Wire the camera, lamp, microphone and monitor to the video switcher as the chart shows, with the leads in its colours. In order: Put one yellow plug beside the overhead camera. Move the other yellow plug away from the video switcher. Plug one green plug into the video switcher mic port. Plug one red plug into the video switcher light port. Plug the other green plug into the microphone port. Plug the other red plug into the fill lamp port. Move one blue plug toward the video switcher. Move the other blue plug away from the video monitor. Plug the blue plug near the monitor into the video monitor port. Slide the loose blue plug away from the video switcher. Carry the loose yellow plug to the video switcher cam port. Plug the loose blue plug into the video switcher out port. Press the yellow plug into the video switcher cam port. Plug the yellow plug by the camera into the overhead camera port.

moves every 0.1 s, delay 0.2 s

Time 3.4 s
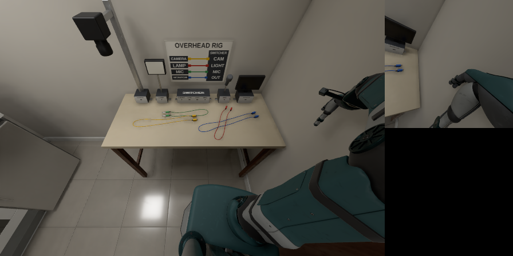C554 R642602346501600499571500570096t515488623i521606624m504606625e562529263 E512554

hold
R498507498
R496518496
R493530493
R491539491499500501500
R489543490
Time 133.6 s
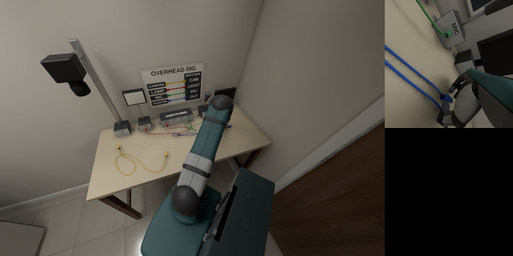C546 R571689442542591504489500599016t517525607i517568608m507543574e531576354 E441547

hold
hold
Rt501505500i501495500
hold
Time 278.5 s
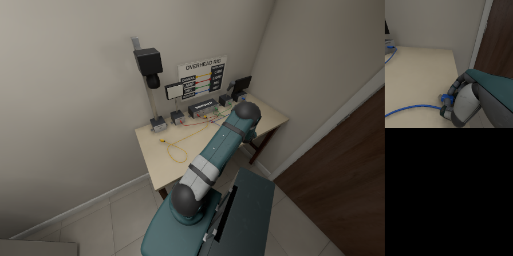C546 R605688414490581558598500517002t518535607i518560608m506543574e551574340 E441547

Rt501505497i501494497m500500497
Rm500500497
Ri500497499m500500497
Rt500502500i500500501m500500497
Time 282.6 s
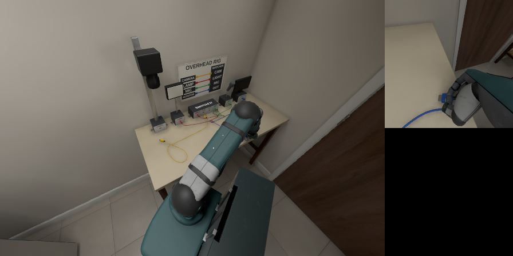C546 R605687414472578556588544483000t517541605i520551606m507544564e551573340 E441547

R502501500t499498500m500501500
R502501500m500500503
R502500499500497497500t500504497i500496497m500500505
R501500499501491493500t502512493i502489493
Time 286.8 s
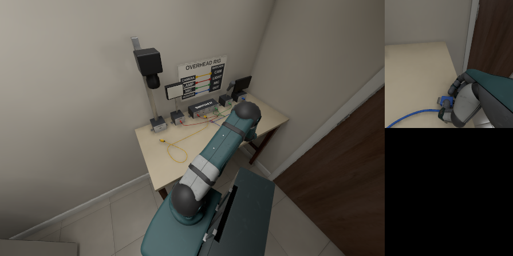C546 R605689414482578560598521503007t518531606i518562607m507544574e551573340 E441547

R498500499495499503500
R498500499t499494503i499506503
R498501499499499500500t500496503i500502501
R498502500500499499500t500497502
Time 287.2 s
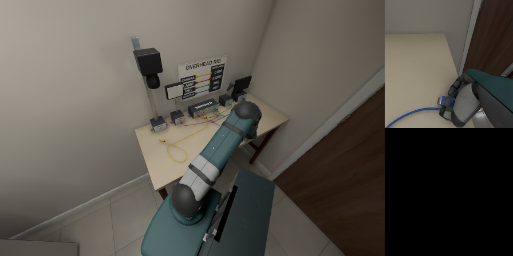C546 R604689414476581553596527502006t518533606i518562607m507544574e551573340 E441547

R498502500502499497500
R499502500503499496500t499498501
R499503500504499495500
hold
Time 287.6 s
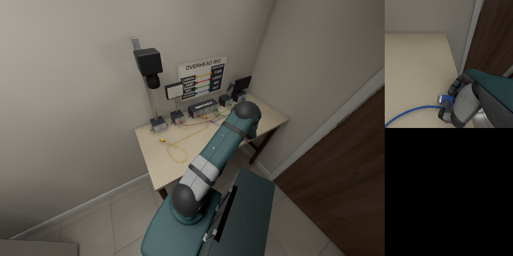C546 R604689414478581555597524504008t518530607i518563608m507544574e551573340 E441547

hold
Rt498499501
hold
hold
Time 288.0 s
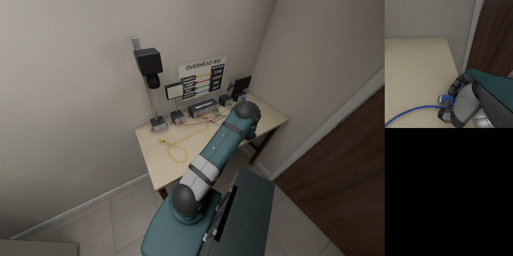C546 R604689414480580556598521505008t518531607i518563608m507544574e551573340 E441547

hold
Rt497499502
hold
hold
R500503500
Rt497499501
Rt497500501
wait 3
R499502500
hold
R498502499
R498502499500499499500
R498503499
R498504499500500500500t498499500
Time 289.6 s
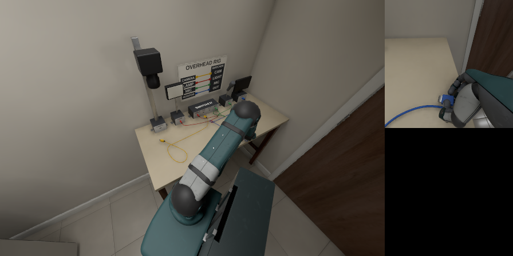C546 R604689414480580556598521505007t517532607i518563608m507544574e550573340 E441547

hold
hold
R499504500
hold
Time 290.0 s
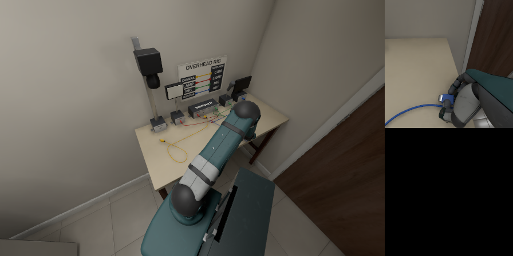C546 R603689414480580556598521505007t517531606i518563608m507544574e550573340 E441547

hold
Rt499499501
hold
hold
R499502499
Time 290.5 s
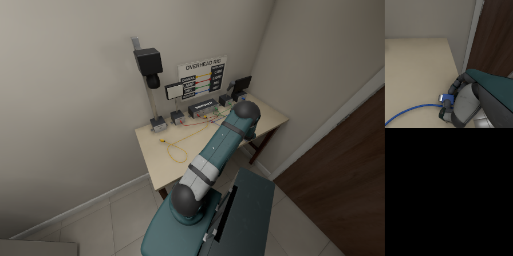C546 R603689414480580556598521505007t517531606i518563608m507544574e550573340 E441547

Ri499499500
R500501500
R499500500
Rt499499500i500499499
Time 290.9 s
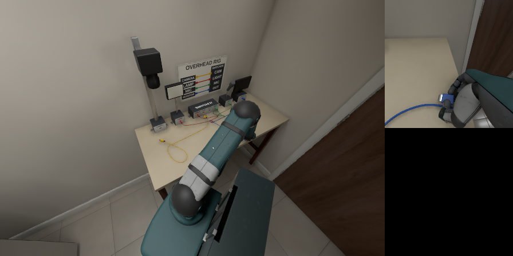C546 R603689414480580556598521505008t517531606i518563608m507544574e550573340 E441547

Ri500499499
R500501500
R500502500
R500503500t500501500
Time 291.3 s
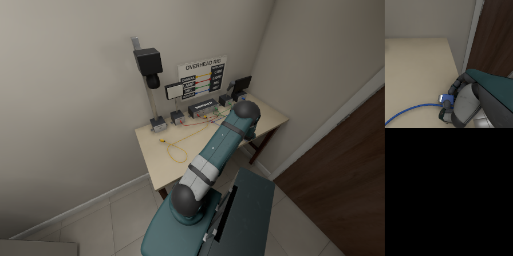C546 R603689414480580556598521505008t517530606i518563608m507544574e550572340 E441547

Rt500501500
hold
hold
Rt499500500
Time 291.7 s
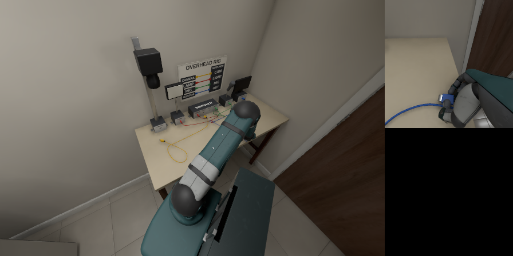C546 R603689414480580556598521505007t518531605i518563608m507544574e550573340 E441547

hold
Ri500498499
hold
hold
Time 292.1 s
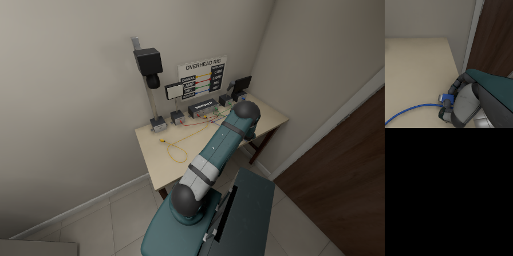C546 R603690414480580556598521505007t518531605i518563608m507544574e550573340 E441547

R500503499501499497500
R500503499503498494500
R499503500504497493500t498501500
R499503500504498494500i500498500
R499503500502499496500
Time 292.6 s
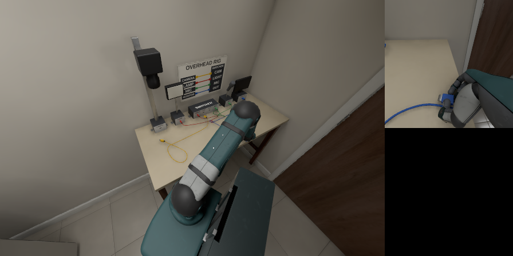C546 R603690414483579558598515508007t519531605i518563608m507544574e551573340 E441547

hold
hold
R500503500500500500500t497499501
hold
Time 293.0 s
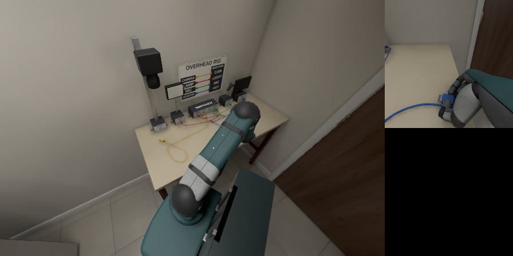C546 R603690414486578560599510510006t518532604i518562608m507544574e551574340 E441547

R500503499
R499503498i500499499
R499503497t496500501
hold
Rt496499501
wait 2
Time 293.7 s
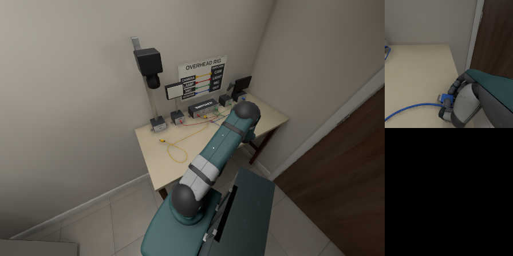C546 R603689413486578560599510510006t518532604i518563608m507544574e551573340 E441547

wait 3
Rt498498502
hold
hold
R499504500
R499503501t499497503
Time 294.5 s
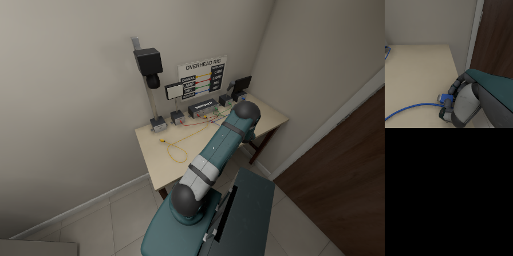C546 R603689413486578560599510510006t517532604i518562608m507544574e551573340 E441547

R498503500t500500502i500497499m500500499
R498502499t501502501i501495498m500500497
hold
R499502500m500500497
Ri500497499m500500497
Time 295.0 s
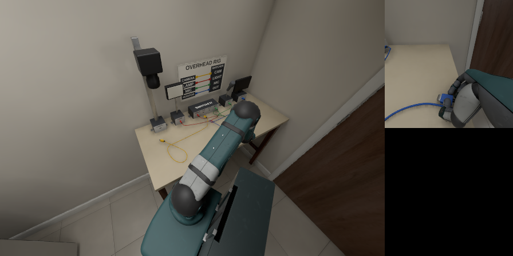C546 R603689413486578560599510510004t519533604i518561607m507544572e550573340 E441547

R500503500t499499502i500498500m500500497
Ri500499500m500500497
hold
Rt499498502m500500501
hold
Ri500501500m500500503
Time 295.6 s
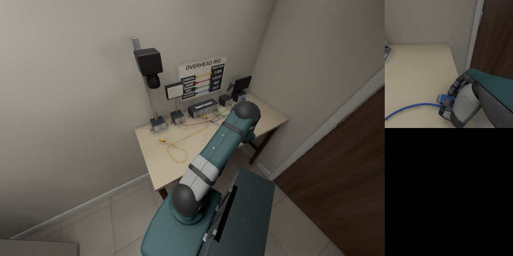C546 R603689413486578560599510510003t519534604i518561607m507544570e550573340 E441547

Rt498497502
R500500500i500502500m500500502
Rm500500502
Rt499498501
Rt499499501
hold
R500500500
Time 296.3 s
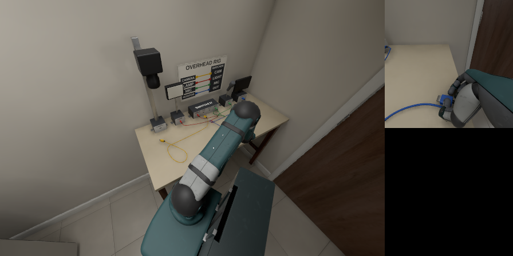C546 R603689413486578560599510510005t518533605i518562607m507544572e550573340 E441547

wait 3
R500501500
R500503500t499498501m499500501
R500504500t499497501i499501500m499500502
R499504500
Ri500501500
R498504500t498496502i500501500m500500501
Rt498496503
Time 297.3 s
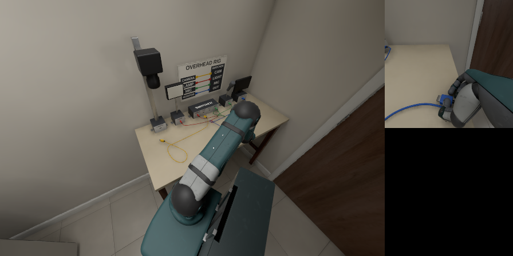C546 R603690413486578560599510510006t519533604i518563608m506544574e550573340 E441547

Rt497495503
Rt497495504
Rt497494504
Rt496494504
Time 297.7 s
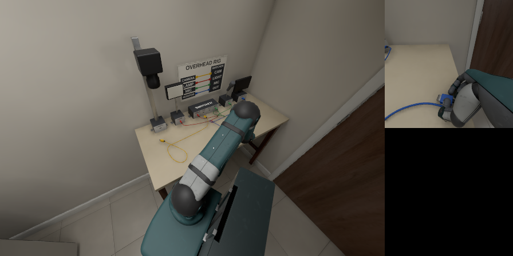C546 R602690413486578561599510510007t519532604i518564608m506544574e550573340 E441547

Rt496494504
hold
Rt496494503
hold
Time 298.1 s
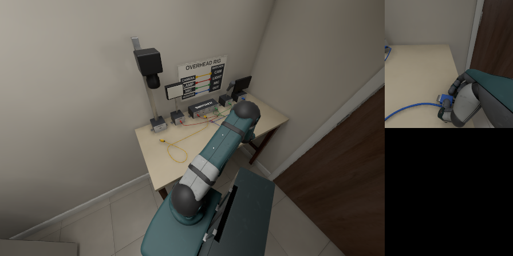C546 R603689413486578561599510510008t519531605i518564608m506544574e550573340 E441547

R499505502t496494504
R498505503t495494504
hold
hold
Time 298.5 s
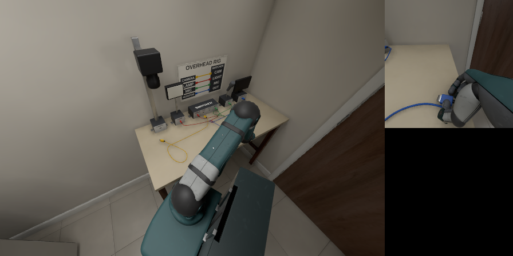C546 R602689414485578561599511510009t518530605i518564608m506544574e550573341 E441547

R500506497
R502506496
R502500497t502503499
Rt503505498
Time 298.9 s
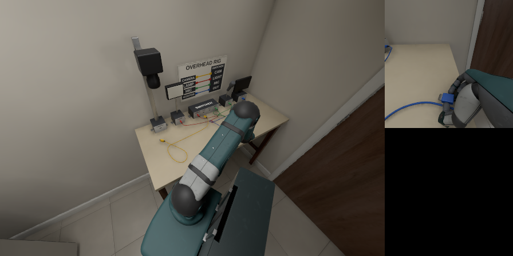C546 R602691413485578560599511510014t514525609i518564608m506544574e550573340 E441547

R500500501t503506497
R500500503t502503498
hold
Rt500498500
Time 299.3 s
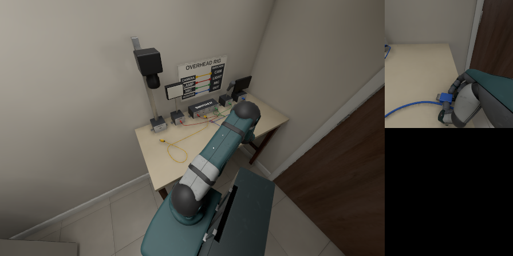C546 R602691413485578560599511510010t517529607i518564608m506544574e550574340 E441547

Rt500501499i500497499m500500499
Rm500500497
hold
Rm500500497
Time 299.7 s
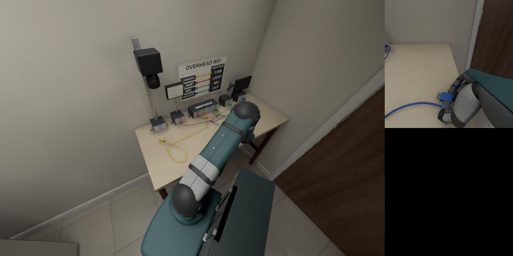C546 R602690413485578560599511510009t518530606i518563607m506544574e550574340 E441547

R500500500501500499500t500501500m500500497
R500501501503500497500i500498500m500500497
R501501501504499495500
R502501501505499493500i500499500
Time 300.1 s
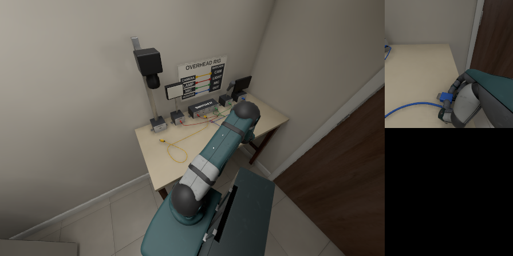C546 R602690413486578561599509510008t518530606i518563607m506544570e551574341 E441547

R502501500506499493500t499500500m500500501
R502502500506500494500m500500502
R502501500505500495500m500500503
hold
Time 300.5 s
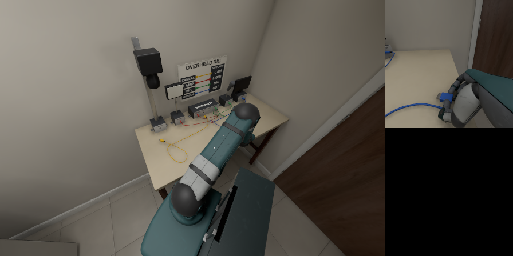C546 R603691414493574567599499512008t518530606i518563608m506544569e552577342 E441547

hold
Rm500500501
hold
Rm500500501
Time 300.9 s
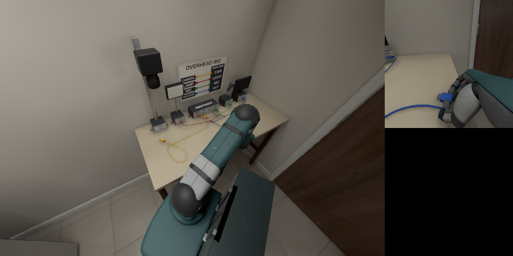C546 R604691414495572569599496512008t518530606i518563608m506544571e552578342 E441547

Rm500500501
hold
Rm500500501
hold
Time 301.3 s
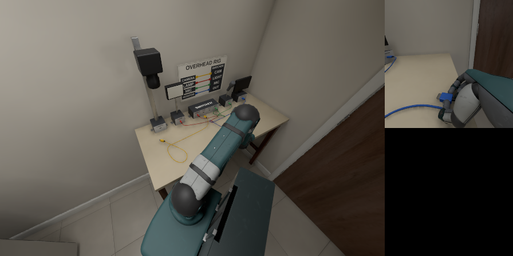C546 R604691414495572569599496512008t518530606i518563608m506543572e552578342 E441547

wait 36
Rt500503499i501496499
Rt501510496i502490495m500500499
Rt501517492i503484491m500500497
Rt502520490i504482489
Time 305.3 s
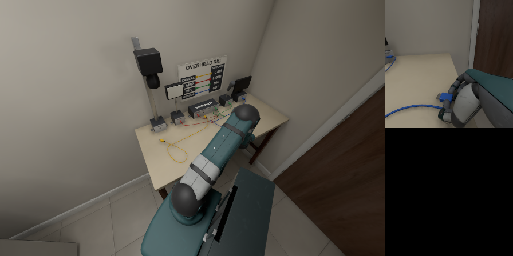C546 R604691414495572569599496512007t518531606i518562608m506543572e552578342 E441547

Rm500500497
Rm500500497
Rt502520489i504481489m500500497
Rm500500497
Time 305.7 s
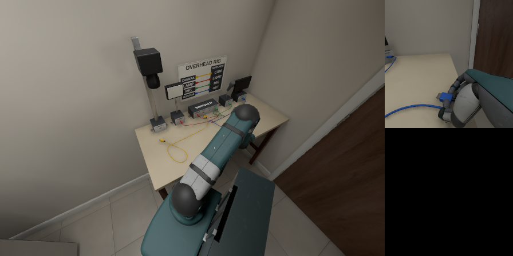C546 R604691414495572569599496512007t518531606i518562608m506543568e552578342 E441547

Ri504482489m500500497
R500501501501501500500t501516492i503485492m500500497
R500501500504502502500t500512495i502489495m500500497
R500501500506504503500t500511495i502490495m500501498
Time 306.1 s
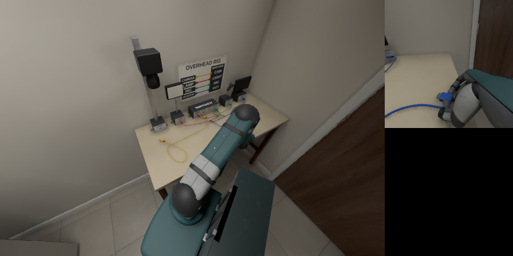C546 R604691414495571570599496512007t519531607i518561608m506543564e552578342 E441547

R501502500507504503500t500513494i502488494
R500502499507504502500t501515492i503486492m500502500
Rt501517491i503484491
Rt501519490i502482489
